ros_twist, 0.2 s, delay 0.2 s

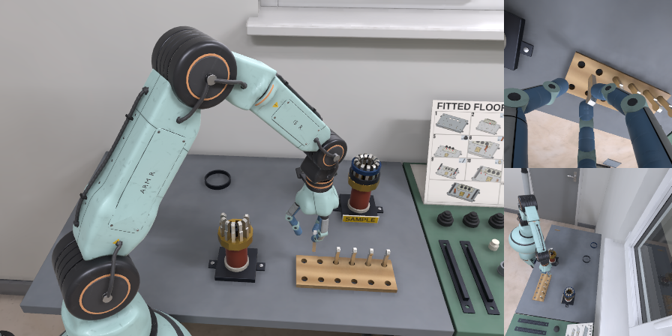R 272 -391 982, 1 0 -100, -11 -99 0, 25, tips 0 -34 147, 13 5 149, -12 4 149. Base. Camera -472 -295 1755, 78 5 -62, 6 -100 -1

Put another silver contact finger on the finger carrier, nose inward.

twist: {linear: {x: 0.015, y: 0.203, z: 0.155}, angular: {x: 0.03, y: 0.00, z: -1.40}}
gripper: {position: 0.010}
thumb: {thumb_x: 0.000, thumb_y: 0.000, thumb_z: 0.000}
index: {index_x: 0.000, index_y: 0.000, index_z: 0.000}
middle: {middle_x: 0.000, middle_y: 0.000, middle_z: 0.000}
cmd_vel: {linear: {x: 0.000, y: 0.000}, angular: {z: 0.00}}
